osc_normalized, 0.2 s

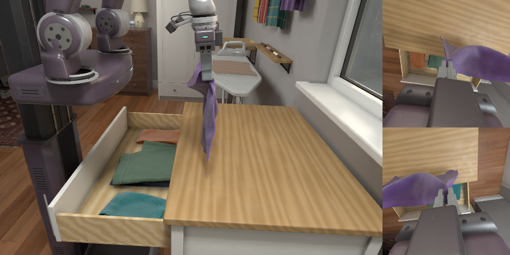R 419 -143 494, 12 2 -99, 0 -100 -2, 11. L 417 141 492, 10 -1 -99, 0 -100 1, 3. Base. Camera 398 -873 680, -2 90 -43, 100 4 3

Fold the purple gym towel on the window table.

[0.000, 0.000, 0.000, 0.000, 0.000, 0.000, 0.88, 0.000, 0.000, 0.000, 0.000, 0.000, 0.000, 1.00, 0.000, 0.000, 0.000]
